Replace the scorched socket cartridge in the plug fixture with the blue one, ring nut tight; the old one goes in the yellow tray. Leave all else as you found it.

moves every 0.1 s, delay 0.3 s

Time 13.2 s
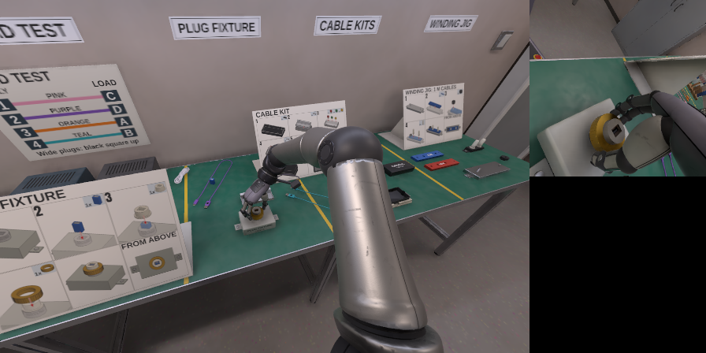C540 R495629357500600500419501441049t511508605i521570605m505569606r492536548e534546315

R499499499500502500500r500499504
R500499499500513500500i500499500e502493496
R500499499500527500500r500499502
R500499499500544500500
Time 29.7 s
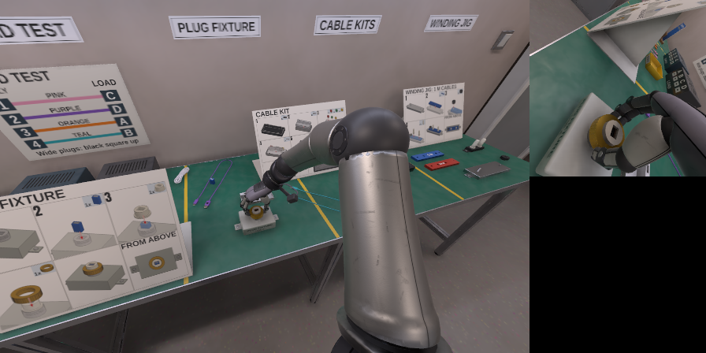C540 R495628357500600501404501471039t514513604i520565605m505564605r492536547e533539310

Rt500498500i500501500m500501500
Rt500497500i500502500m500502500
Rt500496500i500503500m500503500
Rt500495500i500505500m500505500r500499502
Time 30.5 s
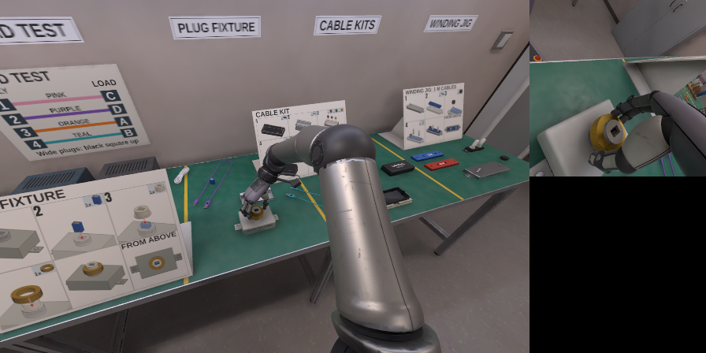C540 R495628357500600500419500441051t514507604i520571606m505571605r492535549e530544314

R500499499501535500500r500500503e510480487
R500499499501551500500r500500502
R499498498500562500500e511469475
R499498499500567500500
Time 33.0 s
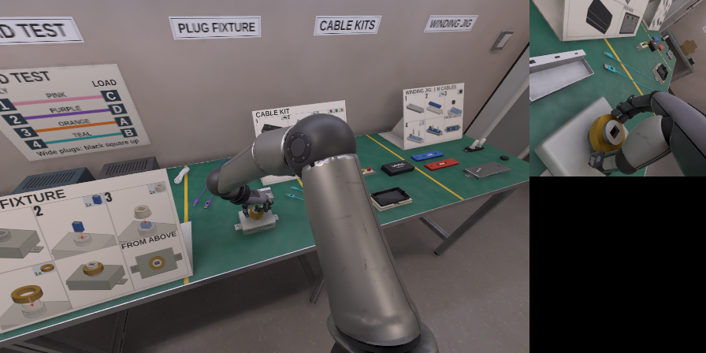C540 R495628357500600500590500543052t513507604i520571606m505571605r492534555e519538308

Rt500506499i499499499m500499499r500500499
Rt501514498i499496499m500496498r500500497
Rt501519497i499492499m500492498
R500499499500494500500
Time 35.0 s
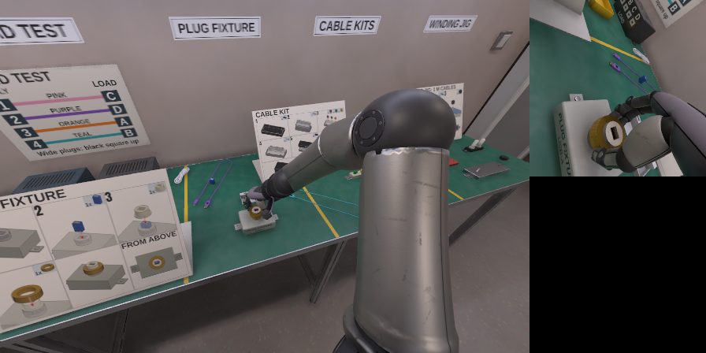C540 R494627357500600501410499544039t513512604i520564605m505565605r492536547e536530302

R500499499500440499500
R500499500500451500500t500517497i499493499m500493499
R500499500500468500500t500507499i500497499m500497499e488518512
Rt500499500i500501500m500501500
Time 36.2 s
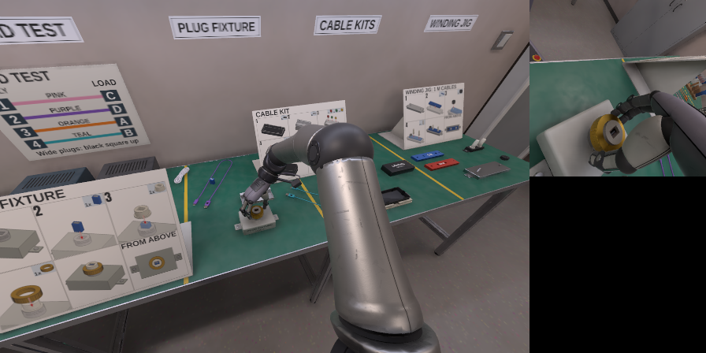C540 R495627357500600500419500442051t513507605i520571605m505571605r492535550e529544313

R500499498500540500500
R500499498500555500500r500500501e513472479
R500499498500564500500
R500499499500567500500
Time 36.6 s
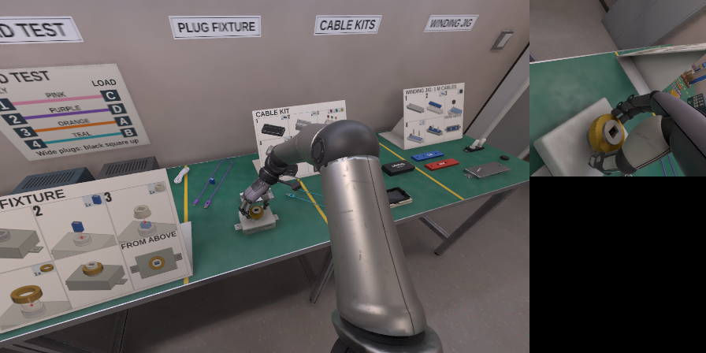C540 R494627357500600500408500462052t512507604i520571605m505571605r492534555e531540311

R500499499500568500500
R500499500501568500500
R501500499500567499500
R502500498500565499500
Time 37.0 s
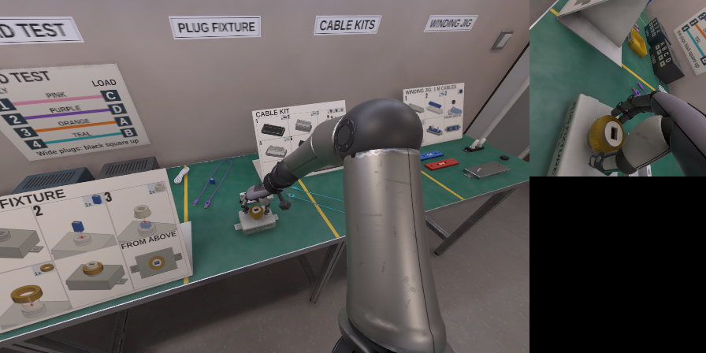C540 R494627357500600500408500538051t512507604i520571605m505571605r492534555e536530303

R502499498500565499500
R501498500501566500500
R500498501501567499500
R498499500501568499500
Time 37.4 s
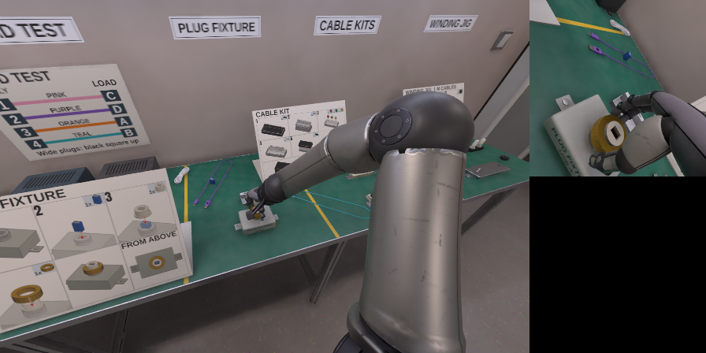C540 R494628357500600499463501593051t512507604i520571605m505571605r492534555e545531302

R499499500501568499500
R500500499501568499500
R500500499500560499500
R499500498500550500500
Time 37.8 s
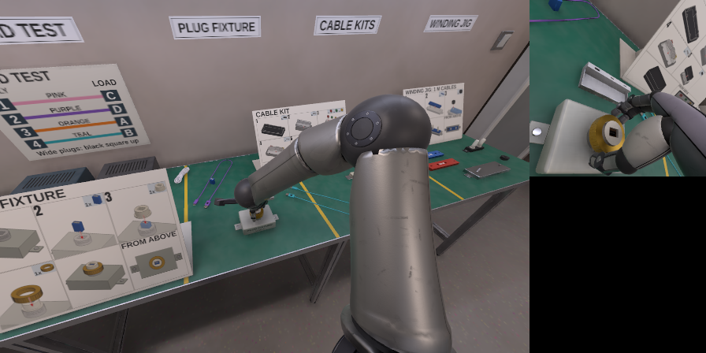C540 R495627357500600500542500591051t512507604i520571605m505571605r492534555e531532304

R499499499500533500500
R499499499
hold
hold
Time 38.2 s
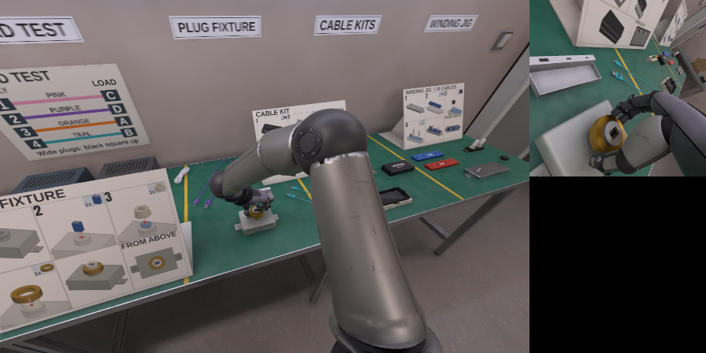C540 R495627357500600500588500548051t512507604i520571605m505571605r492534555e521537307

Rt500502500i500498500m500498500
R500499499500500500500t500510500i500490500m500490500
Rt500512500i500488500m500488500
Rt501505500i499498500m500498500
R499499499t501510499i499498500m500498499r500501498
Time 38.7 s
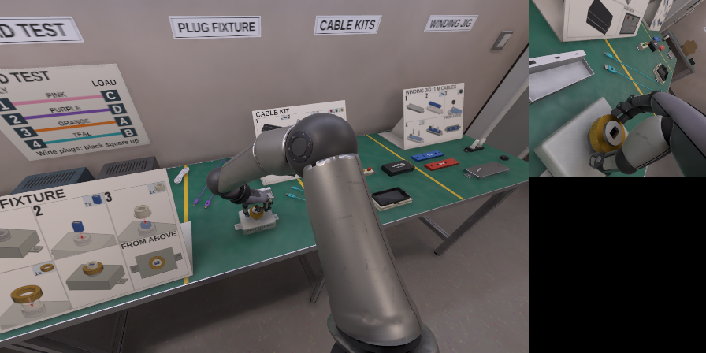C540 R495627357500600500590500544050t512508605i520570605m505570605r492534555e520538308

Rt501518497i499494499m500494498r500500497
Rt501519496i499492498m500492497
R500499500500491500500t501520496i499489498m500489497r500500498
R501498500500479500500r500500498
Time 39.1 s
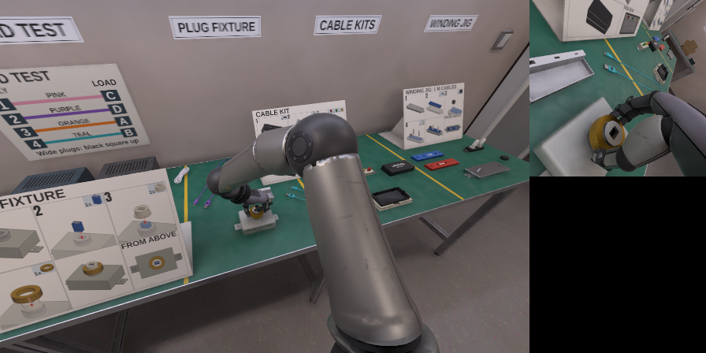C540 R495627357500600500590500543041t513513605i520566606m505566605r492534554e520538308

R501498500500461500500r500500498
R501497501501447500500r500500498
R500497500501437500500
R500497500500432500500m500492498r500500498e544487490
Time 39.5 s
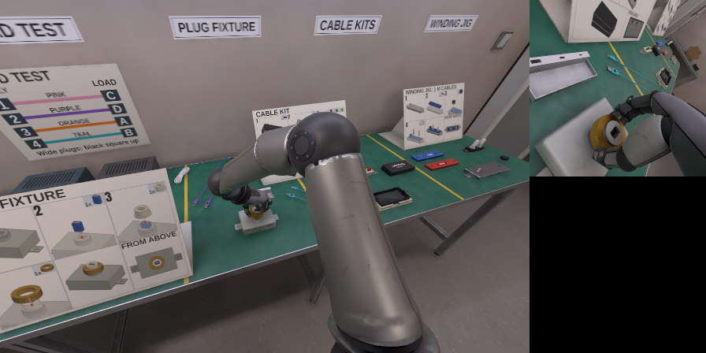C540 R495627357500600500583500556039t512513605i520565605m505565605r492534551e523536307

R499498500500431499500
R499498500500431500500
R499498499500435500500i499492499r500501499
R499498499500440500500
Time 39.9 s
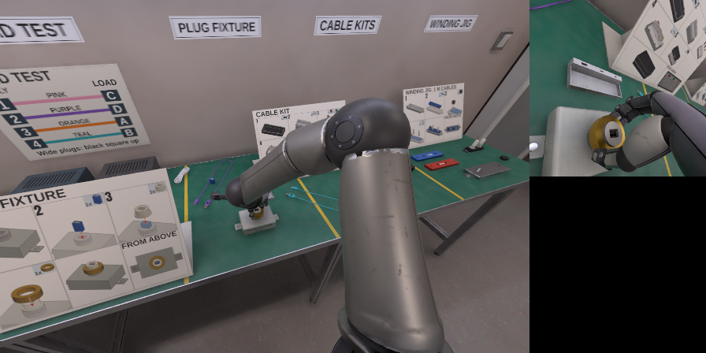C540 R495627357500600500524500597039t512512605i520564605m505564605r492534549e537531304

R498498500501444500500e474486489
R498497500502441501500
R498497500501436500500r500501499
R499497499500433500500e475513515
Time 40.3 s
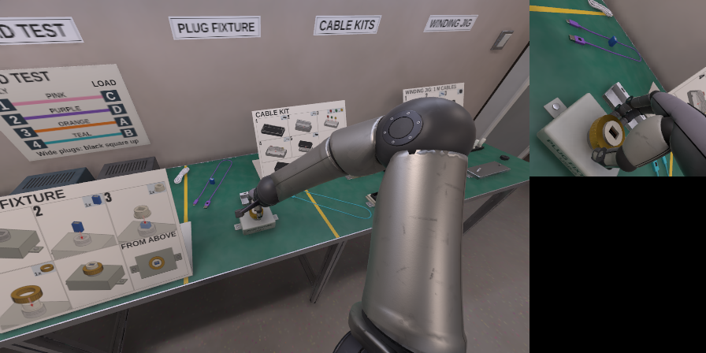C540 R494627357501600499450501587039t513513605i520564605m504564605r492535548e543530301

R499498499499432499500
R499498499499431499500
R500498499500434499500e487531526
R500498499500443500500
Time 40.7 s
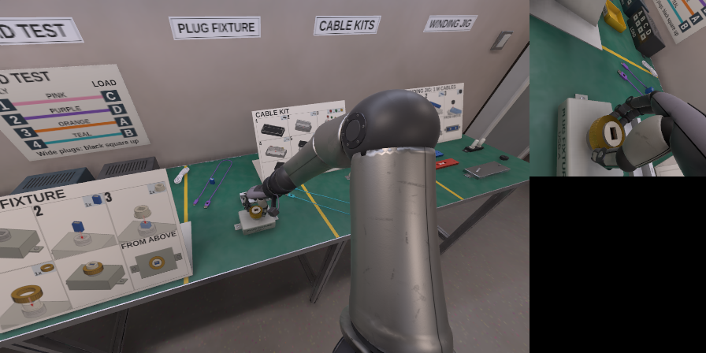C540 R494627357500600501404500529039t513512605i520564605m504564605r492536547e532532304

R500498499500456500500
R500497499500473500500
hold
hold
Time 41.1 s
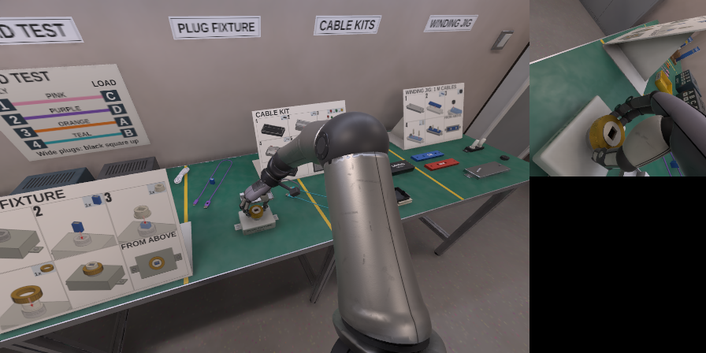C540 R494627357500600501410500456039t512513605i520564605m504564605r492536547e529541312

R499499498
hold
R499497499
R500490499
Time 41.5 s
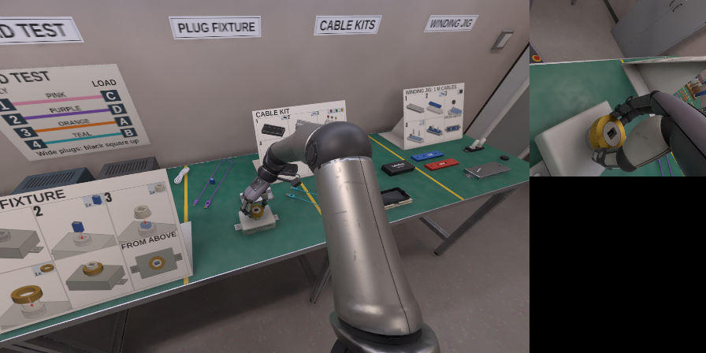C540 R494626357500600500419500442039t512513605i520564605m504564605r492536547e528543313

R500482499
R500474498
R496472499500502500500
R482481504500512500500
R466491509500523500500
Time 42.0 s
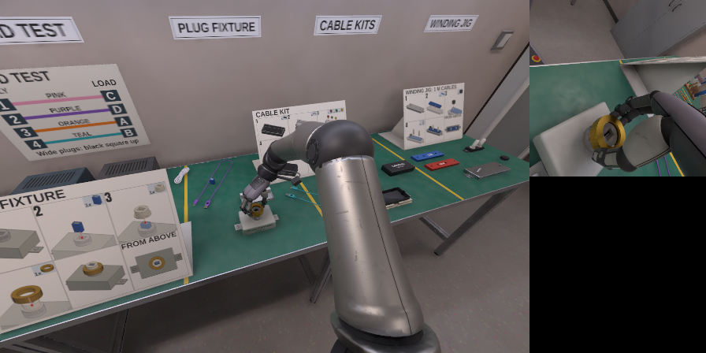C540 R495623357500600501419500442039t512513605i520564605m504564605r492536547e528541311

R455500512500532500500e477498495
R451503513500535500500
R450505513500536500500
R452510513501534500500
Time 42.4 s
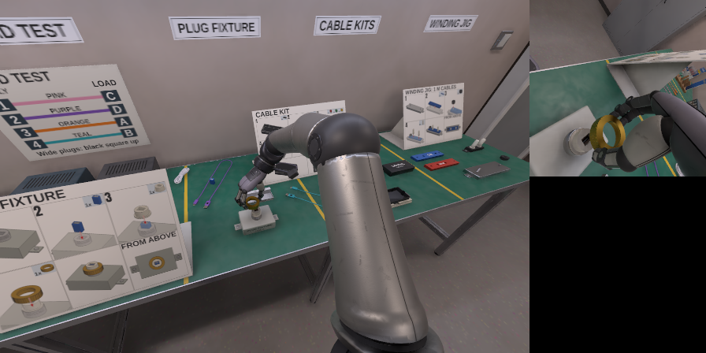C540 R487617359500600500410500456039t512513605i520564605m504564605r492536547e525538309

R461527510501528500500
R473544507501520500500
R486550503501511500500
R494544502
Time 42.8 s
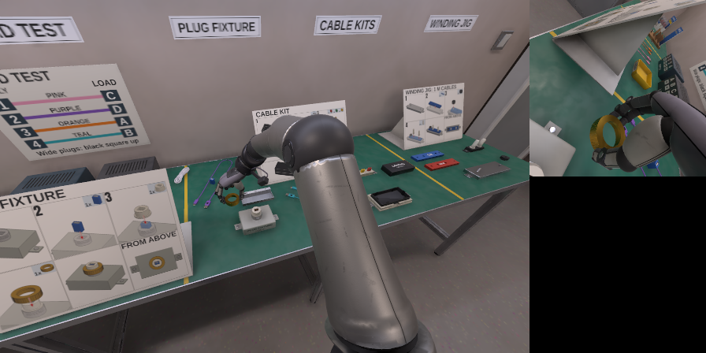C540 R471620364501600500400501496039t512513605i520564605m504564605r492536547e515540308

R499531500501502501500e498518510
R500520499t501515498i499494499m501494499e498512506
Rt500504500i500498500m500498500e499506503
R500503498t500499500i500501500m500501500
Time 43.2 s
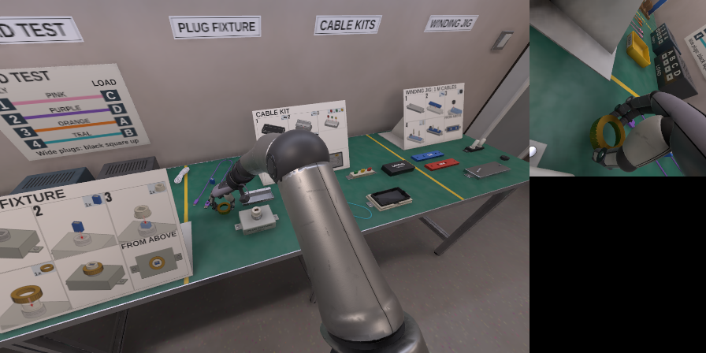C540 R466636365501600500400501509039t512513605i520564605m504564605r492536547e513548312

Rt500498500i500502500m499502500
Rt500497500i500504500m500503500
Rt500496500i500505500m500504500
Rm501505500r500499504
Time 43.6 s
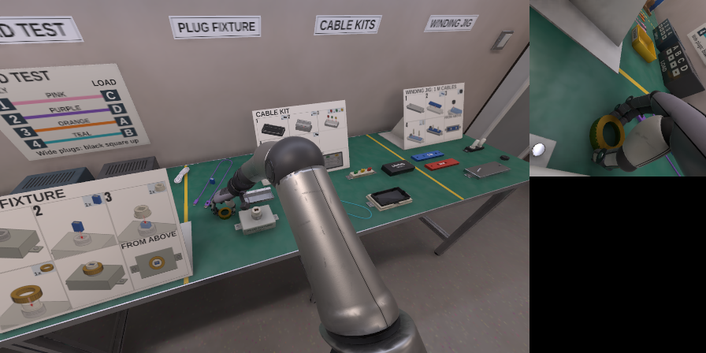C540 R466639365500600501400500510042t512511605i521566606m505566605r492536547e513549313

Rt501498500r500498505
Ri499501500r500498506
Rr500499505
hold
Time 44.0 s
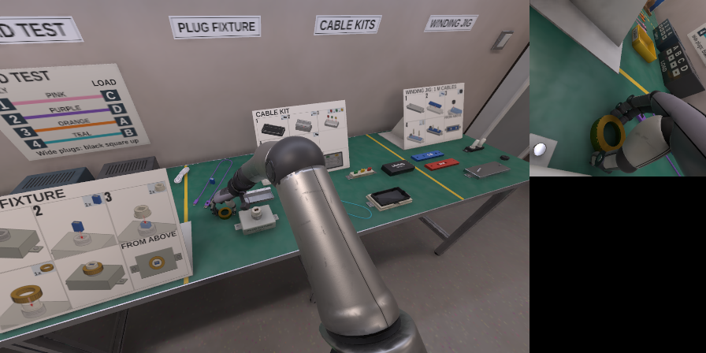C540 R466639365500600501400500510050t512508605i521570606m505570605r492535549e513549313

hold
R500491499r500500501
R500480499
R500462499
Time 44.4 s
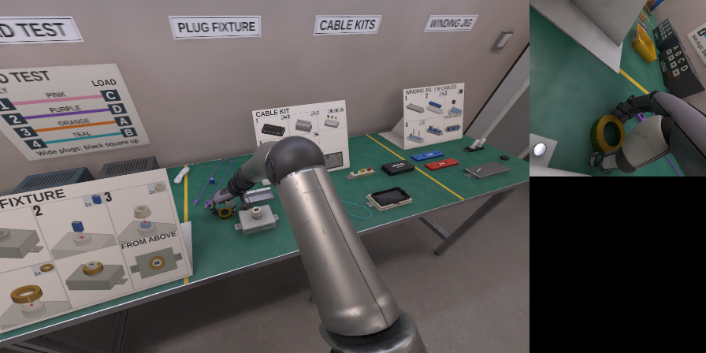C540 R466639365500600501400500510052t513507605i520571606m505572605r492534555e513549313

R503450497500502499500t500503500i500497500m500496500
R518449493500511500500i500496500m500495500
R535459488500521500500t500503500i500496500m500495500
R550475485500530500500t500504500i500495500m500495500e527458469
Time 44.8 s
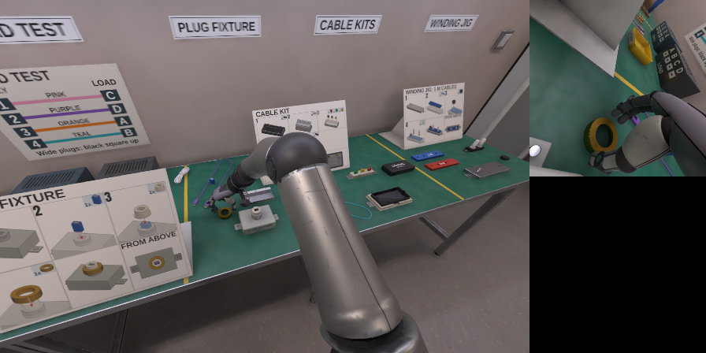C540 R466632365500600501401500510052t513507605i520571606m505572605r492533555e514543309

R555487483500533500500i500496500m500496500e528464470
R553495484499532500500t500504500
R547499485499529500500t500500499m500499500
R534508489499520500500t500505499i500496499m500497499
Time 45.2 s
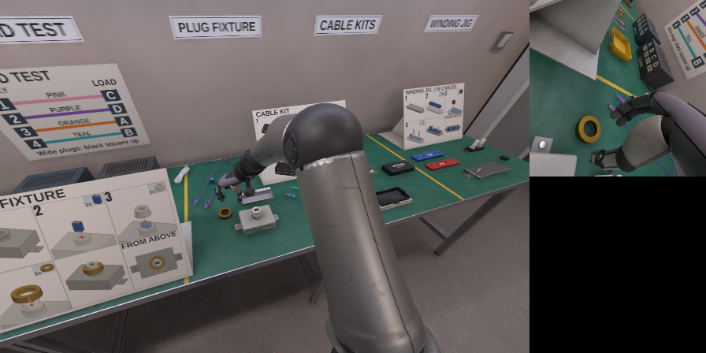C540 R478619362500600501406500535042t513511605i520566606m505565605r492533555e522528299

R520516493500512499500t500502500i500499500m500499500
R508522497500505499500t500506499i500497499m500497499
R502522499t499500500i500501500m500501500
R500514499t500499500i500501500
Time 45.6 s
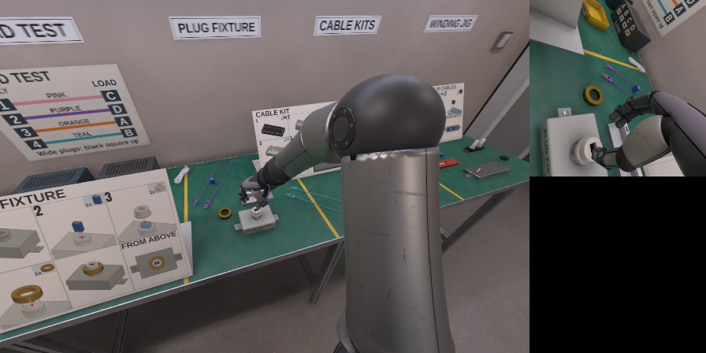C540 R493620357500600500422500562035t513515604i520562605m505562605r492533555e532524296

R500507499
hold
hold
hold
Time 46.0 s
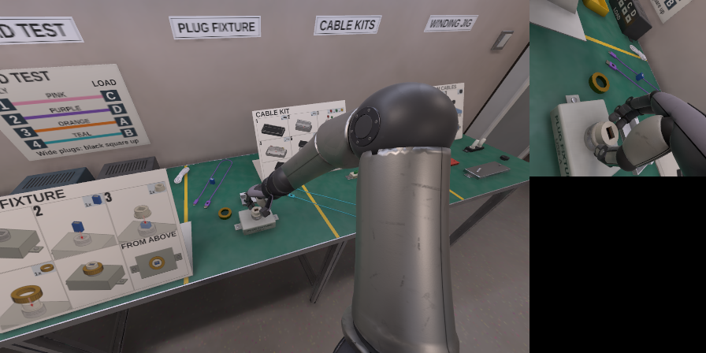C540 R495626357500600500424500564034t513516604i520562605m505562605r492533555e536527299

Rt500504500i500496500m500497500
Rt500512500i500489500m500489500
Rt500504500i500499500m500499500
Ri500498500m500499500
Rt500503499i500498499m500498499
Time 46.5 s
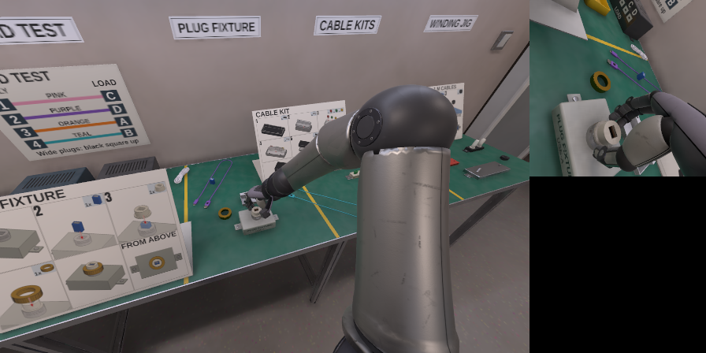C540 R495627357500600500423500564031t513517604i520561605m505561605r492533555e536528300

Rt500509498i500493499m500494499r500501498
Rt501512497i499493498m500493498r500500497
Ri499494499
R499498499r500500498
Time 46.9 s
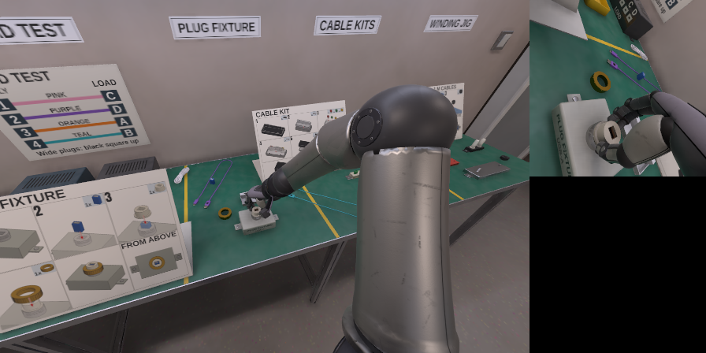C540 R495627357500600500423500564024t513521604i520557605m505558605r492533555e536527300

R499491499r500500498
R499483499i499493498r500500498
R495476498500502500500t501511497r500500498
R489475495500503500500e475486479
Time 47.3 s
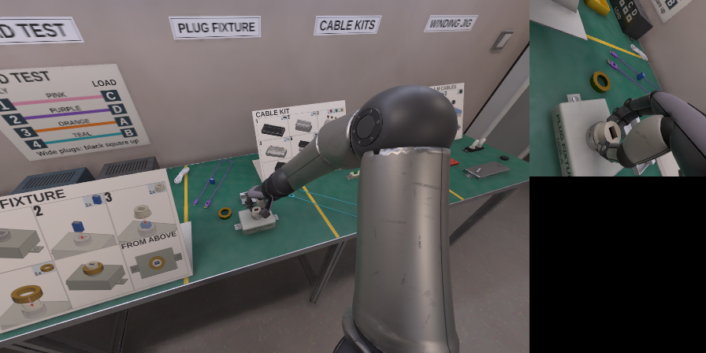C540 R495626357500600500423500564022t513522604i520557605m505557605r492534552e536527299

R472482491500508500500t501512497r500500498e469489480
R454492486500513500500e463494483
R439501481500517501500r500501498e455499484
R434509479500518501500t501513497i499493498m500494498e452505488
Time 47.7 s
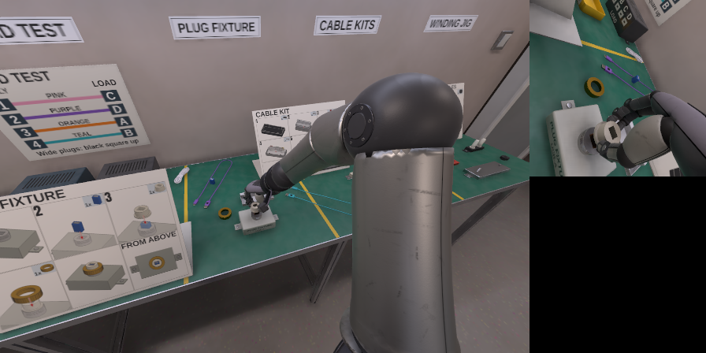C540 R493619356500600500425500566022t513522604i520556605m505556605r492534550e528522292

R446528482500515500500e486517520
R462543487500510500500r500501499
R481546495
R493539501
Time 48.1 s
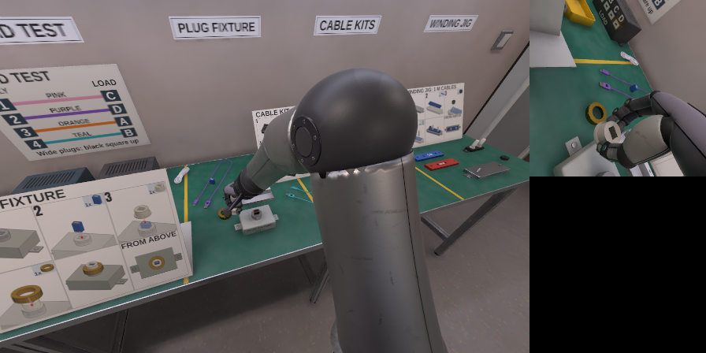C540 R473620350500600500439500579022t512522604i520556605m505556605r492535548e514524289

R498528501501501501500
R499519498t501510498i499495499m500496499
R499509499t500503500i500498500m500499500
R500504499t500499500i500501500m500501500
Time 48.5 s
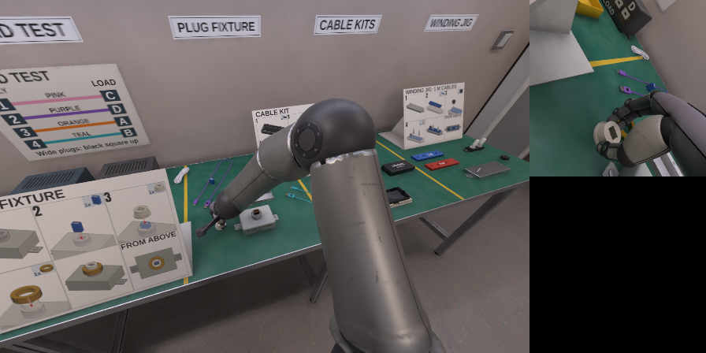C540 R466635348500600500444500583021t512522604i520556605m505556605r492536547e522535306

Rt500498500i500502500m500502500
Rt500497500i500503500m500503500
Rt500496500i500504500m500504500
Ri500504500m500504500r500499504
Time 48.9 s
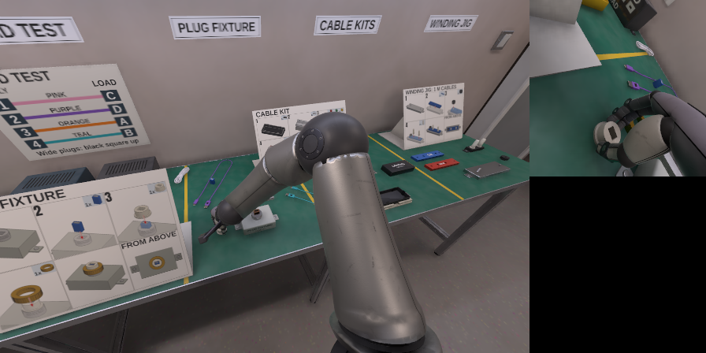C540 R466639348499600500445500583024t512520605i520557605m505557605r492536547e523538309

Ri500503500m500503500r500498505
Ri500502500m500502500r500499506
Rr500499505
hold
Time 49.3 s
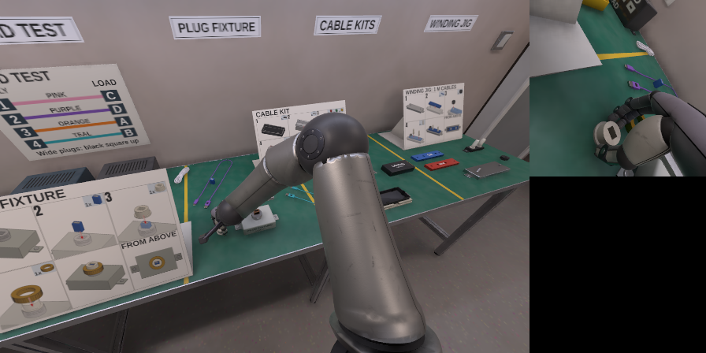C540 R466639348499600500445500583032t512517605i520561605m505562605r492535549e524538309

hold
R500492499
R500483499
R500468499
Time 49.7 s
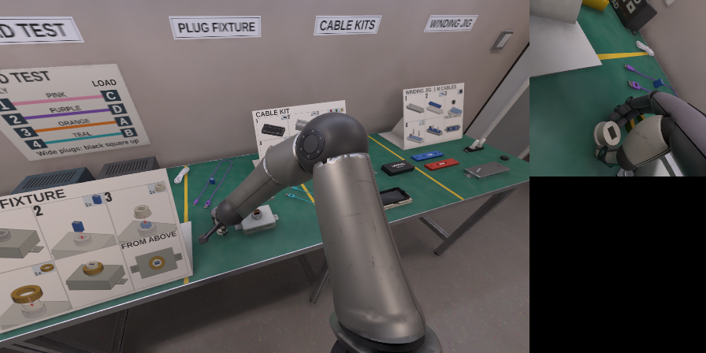C540 R466639348499600500445500583034t512516604i520563605m505563605r492533555e524538309

R503457499500501499500t501505500i500495500m500496500r500500501
R516454503500505499500m500495500
R533458509500510500500t501505500i500495500
R549472516500514501500i500498500m500499500
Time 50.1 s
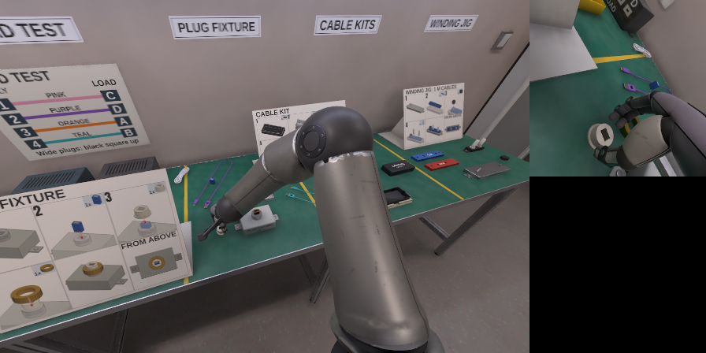C540 R466632348499600500445500583034t512516605i520563605m505563605r492533555e520530301

R558485519500517500500t500507498i499496499m500497499r500501498
R557497518500516500500t500502500i500498500m500499500r500501500
R550504514500514499500t500506498i500496499m500496499r500500499
R533510509500509500500t500499500i501500500m500500501r500500501e553504526
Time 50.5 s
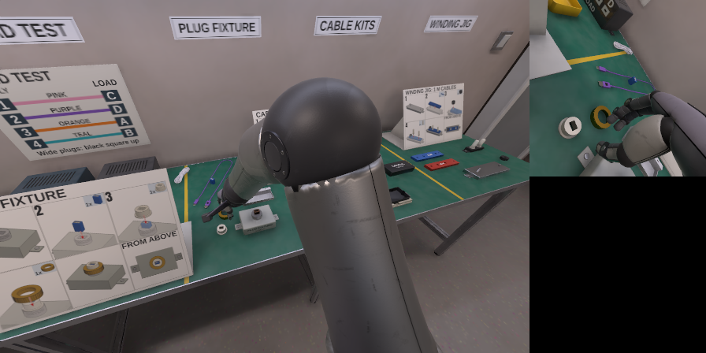C540 R478619352499600500455500589024t513522604i520557605m505558605r492533556e513522286

R519516504500505499500t500497501i500502501
R506518502i500502501
R501517500501501500500
R499511500
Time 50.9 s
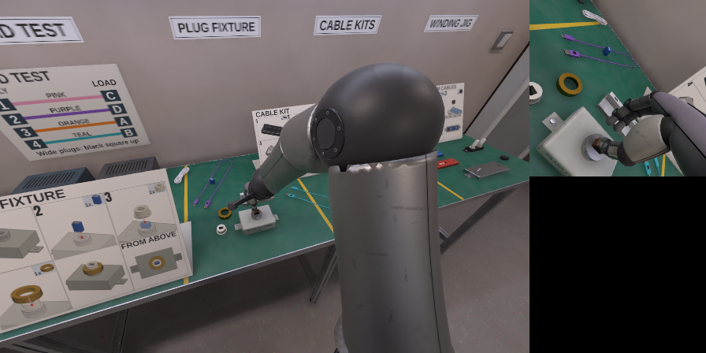C540 R493620357499600500468500595016t513526603i520554605m505556605r492534555e524521290

R499505499
hold
hold
hold
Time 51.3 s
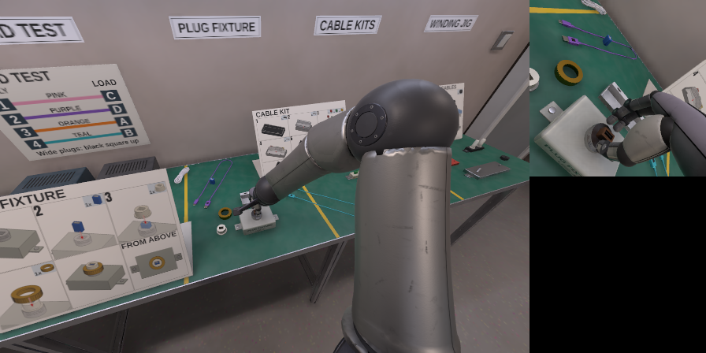C540 R494627357499600500470500595022t513522605i520556606m505557606r492534556e535527298

hold
Re513505505
R499500499e530513511
Re544521516
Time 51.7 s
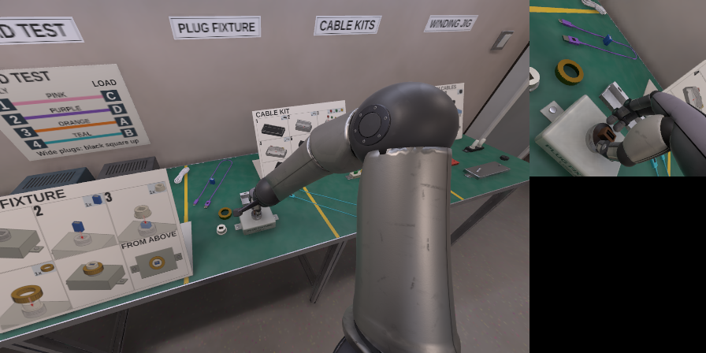C540 R494627357499600500470499595022t513522605i520556606m505557606r492534556e535527299

Re548528517
Re548533517
Re544539516
R499499499e542542514
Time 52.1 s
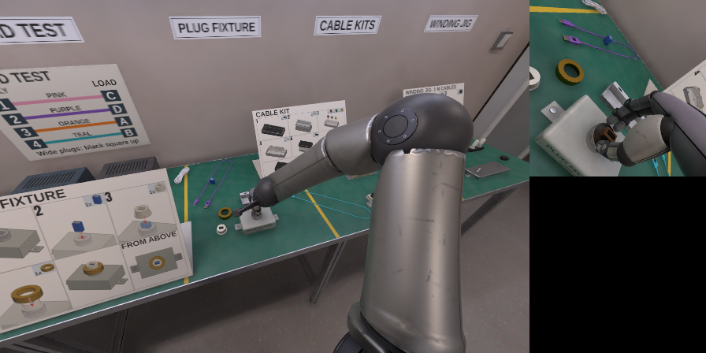C540 R494627357499600500470499595022t513522605i520556606m505557606r492534556e548532303

Re537544512
Re531545510
Re526544508
Re520543507
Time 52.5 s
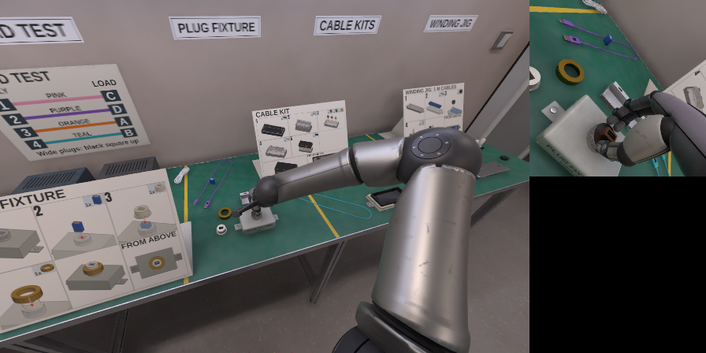C540 R494627357499600500470499595022t513522605i520556606m505557606r492534556e562546308

Re517539505
Re513536504
Re509533503
R500499499500500500500e507531502
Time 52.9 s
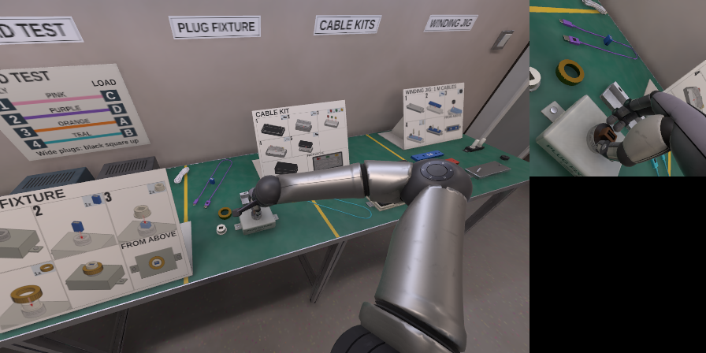C540 R494627357499600500470499595022t513522605i520556606m505557606r492534556e570561311

Re506529501
Re506526500
hold
hold
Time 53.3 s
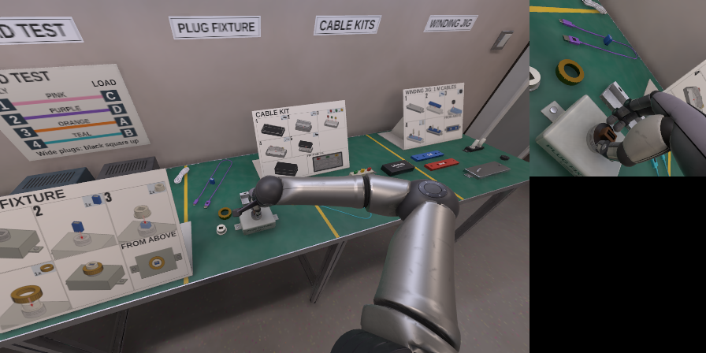C540 R494627357500600500470500595022t513522605i520556606m505557606r492534556e573572311

hold
hold
Rt500506500i500493500m500494500
hold
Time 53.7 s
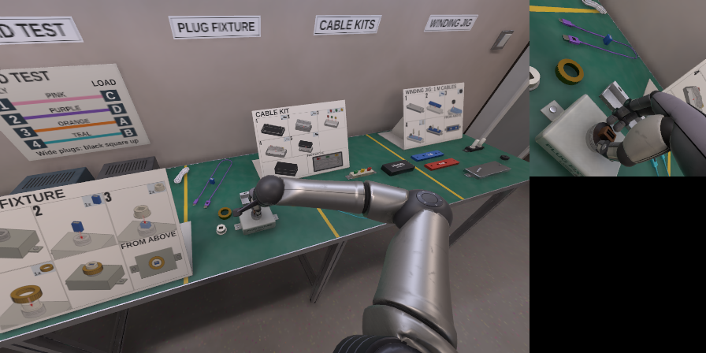C540 R494627357499600500470500595022t513522605i520556606m505557606r492534556e574576312

Rt500506500i500493500m500494500
Rt500506500i500493500m500494500
Rt500504500m500494500
Rt500502499i499496499m500498499
Rt501508497i498494497m499497497r500500499
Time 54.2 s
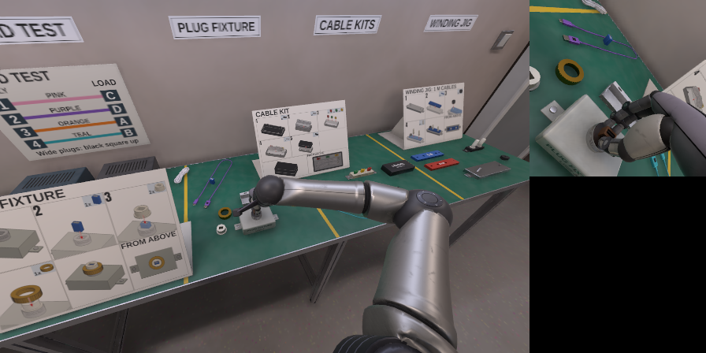C540 R494626357499600500470500595010t513527605i520549606m505550606r492534556e574576312

Rt501515494i498492496m499495496r500500497
R500498499t502518493i498491496m499493496
R500490499m500493497
R500482500t502516494r500500498
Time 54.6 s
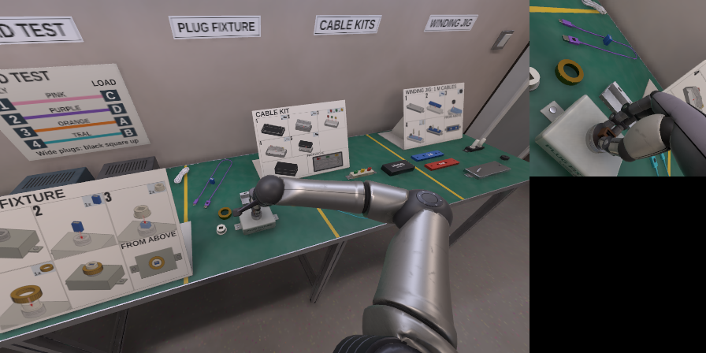C540 R494627357499600500470500595008t513528605i520548606m505549605r492534554e574576311

R499473500r500500498e499497500
R498470498499499501500r500500498
R492473494497496508500
R485481490495493515500r500500498
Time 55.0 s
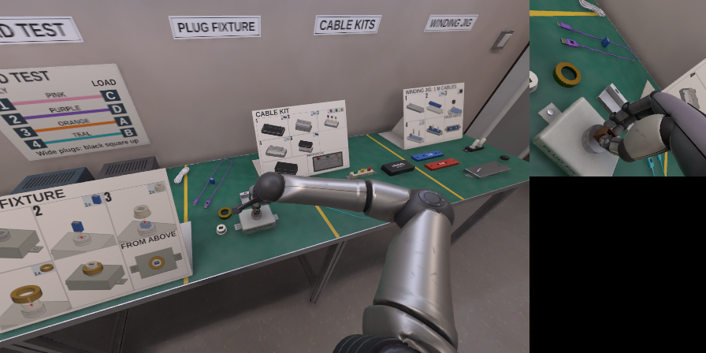C540 R494622357499600500470500595007t513529604i520548606m505549605r492534552e574575311

R478488485493489523500
R474491483491487527500
R473493482491486528500r500501498
R475495484491487526500
